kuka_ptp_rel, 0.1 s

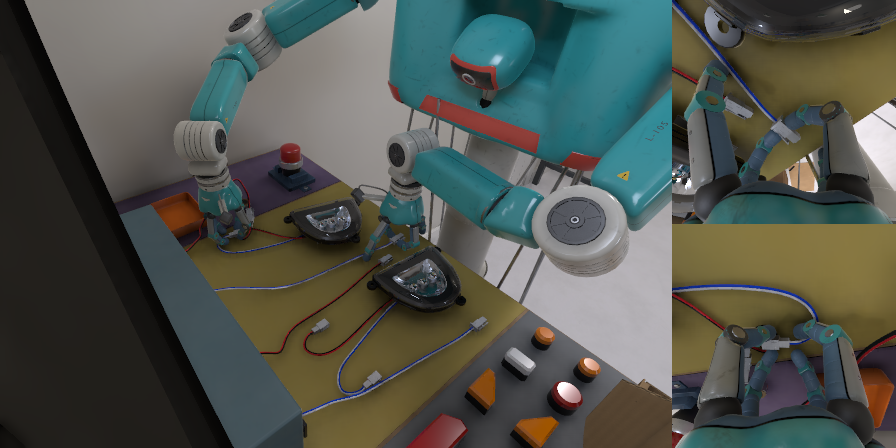R joints 43 47 -61 82 -111 77 -75, 440 -302 876, -10 3 -99, 40 -91 -6, 29, tips 0 -21 123, 23 0 123, 0 21 122, -19 0 122. L joints 46 1 -87 95 -136 89 4, 205 -55 873, 0 -1 -100, -15 -99 1, 8, tips 0 10 110, 76 0 121, 0 -11 109, -75 0 122. Torso joints 610. Base. Camera 717 283 1403, -55 -55 -63, -73 69 3

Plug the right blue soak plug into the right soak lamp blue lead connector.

R: GRIP(7.2)
R: SET_thumb({thumb_x 0.0, thumb_y 1.8, thumb_z -0.3})
R: SET_index({index_x -2.2, index_y 0.0, index_z -1.1})
R: SET_middle({middle_x 0.0, middle_y -2.0, middle_z -1.7})
R: SET_ring({ring_x 2.3, ring_y 0.0, ring_z -0.8})
L: PTP_REL {A1 0.01, A2 -0.04, A3 0.00, A4 -0.06, A5 0.01, A6 0.00, A7 -0.01}
L: GRIP(0.0)
